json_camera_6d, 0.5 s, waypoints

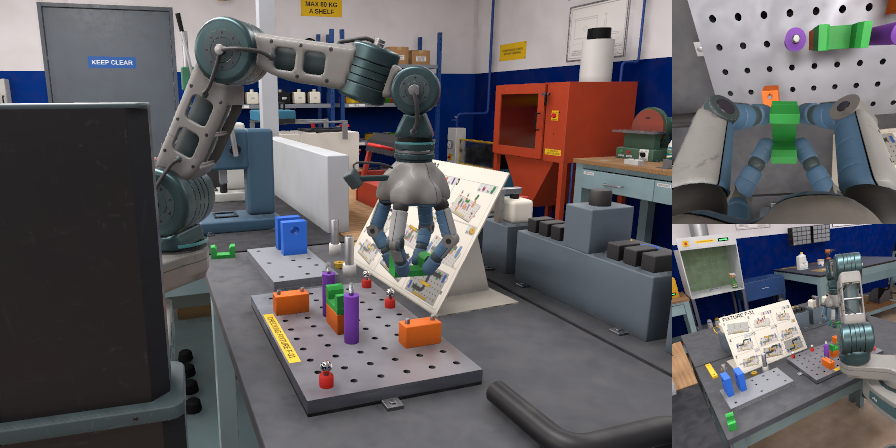R 117 59 871, 0 97 22, 50 -19 84, 39, tips 0 -28 156, 30 0 157, 0 29 157, -29 0 157. Base. Camera 401, -1 -98 -22
{"arm": {"position": [0.117, 0.059, 0.871], "rotation": [-0.864, -0.114, 0.491, 0.504, -0.192, 0.842], "gripper": 0.039, "thumb": [0.000, -0.028, 0.156], "index": [0.030, 0.000, 0.157], "middle": [0.000, 0.029, 0.157], "ring": [-0.029, 0.000, 0.157]}, "base": [0.000, 0.000, 0.000]}

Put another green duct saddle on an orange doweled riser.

{"arm": {"position": [0.133, 0.119, 0.867], "rotation": [-0.891, -0.092, 0.445, 0.455, -0.194, 0.869], "gripper": 0.024, "thumb": [0.000, -0.016, 0.151], "index": [0.010, 0.000, 0.148], "middle": [0.000, 0.009, 0.147], "ring": [-0.009, 0.000, 0.148]}, "base": [0.000, 0.000, 0.000]}
